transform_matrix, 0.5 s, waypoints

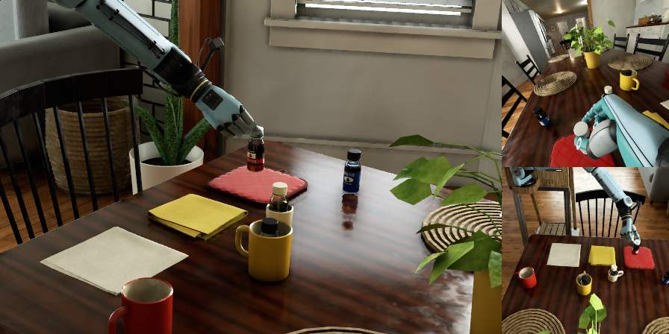R 652 688 154, 38 62 -69, 85 -52 0, 13, tips 15 26 124, 15 64 126, 7 44 67, -9 40 59, -21 40 54. Camera 1618 -708 734, -53 76 -37, 81 58 4
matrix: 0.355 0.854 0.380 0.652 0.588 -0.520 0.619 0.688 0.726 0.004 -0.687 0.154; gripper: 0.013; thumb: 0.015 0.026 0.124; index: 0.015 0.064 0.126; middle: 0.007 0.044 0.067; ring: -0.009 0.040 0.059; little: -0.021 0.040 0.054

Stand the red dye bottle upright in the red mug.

matrix: 0.449 0.754 0.479 0.690 0.519 -0.656 0.547 0.574 0.727 0.003 -0.687 0.211; gripper: 0.000; thumb: 0.016 0.043 0.119; index: 0.017 0.047 0.120; middle: 0.007 0.045 0.063; ring: -0.010 0.041 0.057; little: -0.021 0.041 0.051
